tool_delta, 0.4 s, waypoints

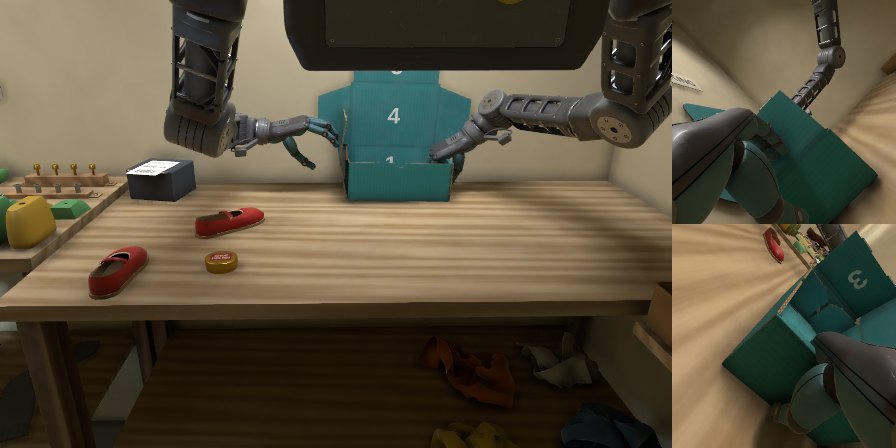R 261 379 1204, -7 98 20, -100 -6 -4, 6, tips 15 37 123, 21 57 124, 4 58 124, -13 57 121. L -33 295 1194, 72 67 14, -69 71 14, 67, tips 15 -5 124, 21 -88 126, 4 -88 125, -13 -89 122. Base. Camera 397, 0 37 93, 100 0 0

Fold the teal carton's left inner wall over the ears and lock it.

R502500502499500500494t501510497i499496498m500499500r500498499 L502467541492500500500t501500500i501499500m500500500r500500500 B500500500
